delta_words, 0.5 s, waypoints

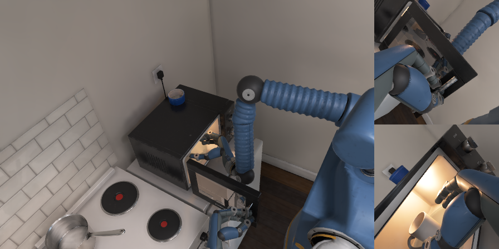R -93 1153 1010, -92 21 34, 35 0 94, 106, tips 26 9 198, 37 141 200, 7 140 199, -22 141 193. L 99 1135 590, 90 22 37, 38 0 -92, 0, tips 27 -61 197, 38 -83 199, 7 -89 198, -22 -89 193. Camera 2138, -9 70 71, 99 13 0

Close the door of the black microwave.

R right 132 up 4 near 39 tipnear 1 tipright 2 open 1t500500500i500500500m500500500r500500500 L right 3 up 3 tipright 1t505469488i498520492m500510496r500504499
